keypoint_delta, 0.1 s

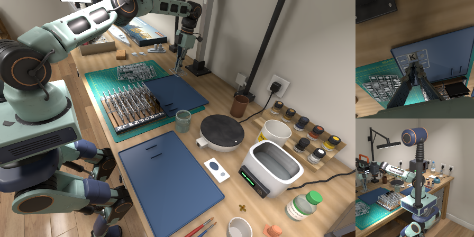R 27 458 905, -18 98 -11, 52 0 -85, 3. Base. Camera 1338, 4 68 73, 100 -6 0

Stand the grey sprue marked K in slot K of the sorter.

R514465477502501495498500503 B500500500
